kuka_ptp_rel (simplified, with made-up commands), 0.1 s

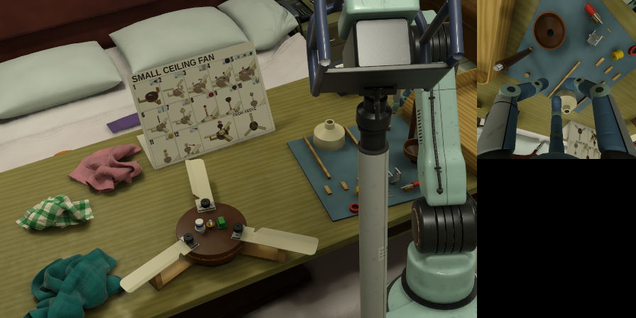R joints 27 27 84 5 62 -117, 482 -243 196, 0 1 -100, 3 100 1, 30, tips 0 -23 146, 20 11 146, -20 12 147. Torso joints 266. Base. Camera -707 728 1290, 70 -28 -65, -42 -91 -6

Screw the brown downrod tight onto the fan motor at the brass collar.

PTP_REL {A1 1.93, A2 2.15, A3 -4.04, A4 0.24, A5 1.92, A6 -9.27}
GRIP(30.1)
